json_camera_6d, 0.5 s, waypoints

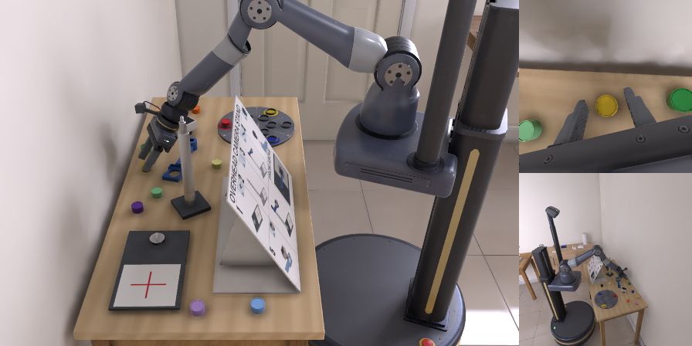R -328 -35 1500, -53 78 32, -35 -55 76, 52. Base. Camera 898, 0 -80 -60
{"arm": {"position": [-0.328, -0.035, 1.500], "rotation": [-0.771, -0.293, -0.565, -0.346, -0.552, 0.759], "gripper": 0.052}, "base": [0.000, 0.000, 0.000]}

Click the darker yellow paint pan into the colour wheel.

{"arm": {"position": [-0.328, -0.030, 1.503], "rotation": [-0.771, -0.293, -0.565, -0.346, -0.552, 0.759], "gripper": 0.012}, "base": [0.000, 0.000, 0.000]}
